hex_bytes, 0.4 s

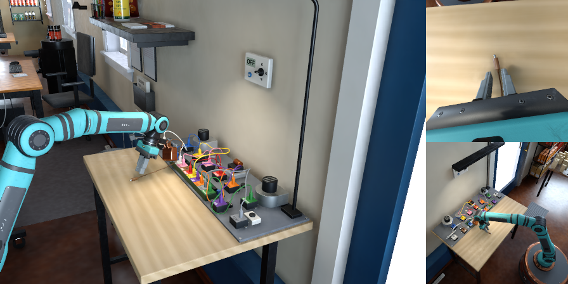R -308 758 1512, -33 91 -27, -64 0 77, 21. Camera 802, 1 38 93, 100 -2 0

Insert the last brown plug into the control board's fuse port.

8A481293B8208117EFCED
